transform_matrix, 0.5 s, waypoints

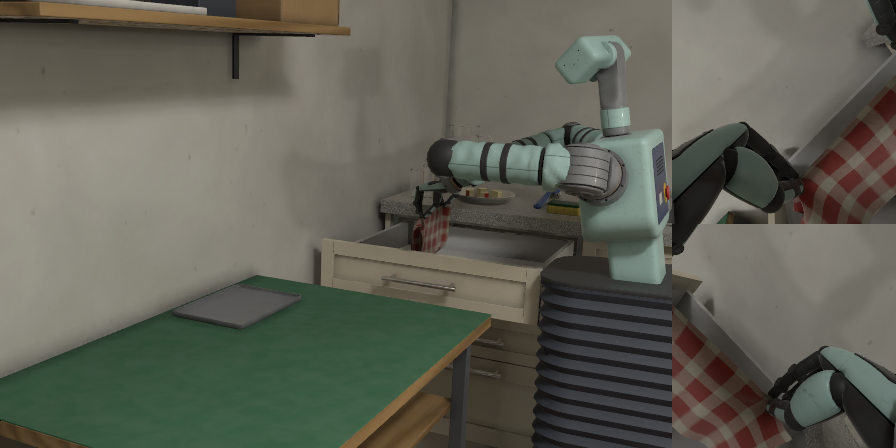R 561 -252 945, 30 0 -95, 95 0 30, 0, tips 15 32 103, 19 43 105, 3 37 105. L 560 -72 944, 30 0 -95, -95 0 -30, 0, tips 14 -27 103, 15 -39 104, 5 -34 103. Base. Camera -221 2050 1369, 43 -88 -20, -90 -44 3
right matrix: -0.001 0.953 0.304 0.561 1.000 0.001 0.000 -0.252 -0.001 0.304 -0.953 0.945; gripper: 0.000; thumb: 0.015 0.032 0.103; index: 0.019 0.043 0.105; middle: 0.003 0.037 0.105
left matrix: 0.002 -0.954 0.299 0.560 -1.000 -0.003 -0.003 -0.072 0.004 -0.299 -0.954 0.944; gripper: 0.000; thumb: 0.014 -0.027 0.103; index: 0.015 -0.039 0.104; middle: 0.005 -0.034 0.103
base: 0.000 0.000 0.000

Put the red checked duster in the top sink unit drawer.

right matrix: -0.004 0.975 0.221 0.522 1.000 0.004 0.001 -0.253 0.000 0.221 -0.975 0.889; thumb: 0.015 0.047 0.097; index: 0.016 0.033 0.100; middle: 0.004 0.032 0.102
left matrix: 0.001 -0.977 0.212 0.521 -1.000 -0.001 0.002 -0.072 -0.002 -0.212 -0.977 0.889; thumb: 0.015 -0.042 0.098; index: 0.016 -0.030 0.099; middle: 0.004 -0.032 0.101
